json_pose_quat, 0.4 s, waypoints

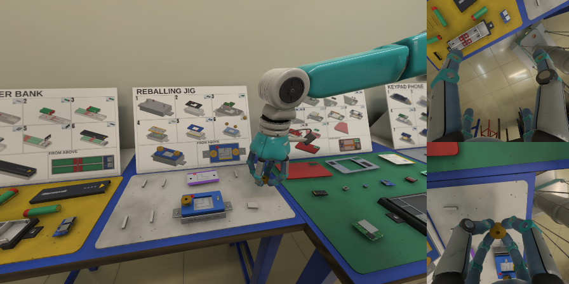R 347 -284 72, -1 0 -100, -37 93 0, 19, tips 0 -17 123, 17 0 123, 0 16 122, -16 0 123. L 404 273 270, 0 0 -100, 0 -100 0, 126, tips 0 73 123, 73 0 123, 0 -73 123, -73 0 123. Base. Camera 158 -42 313, 79 -41 -45, -46 -89 0
{"right": {"position": [0.347, -0.284, 0.072], "rotation": [0.003, 0.188, -0.982, 0.001], "gripper": 0.019, "thumb": [0.000, -0.017, 0.123], "index": [0.017, 0.000, 0.123], "middle": [0.000, 0.016, 0.122], "ring": [-0.016, 0.000, 0.123]}, "left": {"position": [0.404, 0.273, 0.270], "rotation": [0.000, -1.000, 0.000, 0.001], "gripper": 0.126, "thumb": [0.000, 0.073, 0.123], "index": [0.073, 0.000, 0.123], "middle": [0.000, -0.073, 0.123], "ring": [-0.073, 0.000, 0.123]}, "base": [0.000, 0.000, 0.000]}

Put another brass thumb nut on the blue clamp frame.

{"right": {"position": [0.362, -0.224, 0.084], "rotation": [0.004, 0.557, -0.831, 0.002], "gripper": 0.004, "thumb": [0.000, -0.004, 0.116], "index": [-0.003, 0.000, 0.112], "middle": [0.000, -0.001, 0.113], "ring": [0.004, 0.000, 0.112]}, "left": {"position": [0.405, 0.273, 0.270]}}
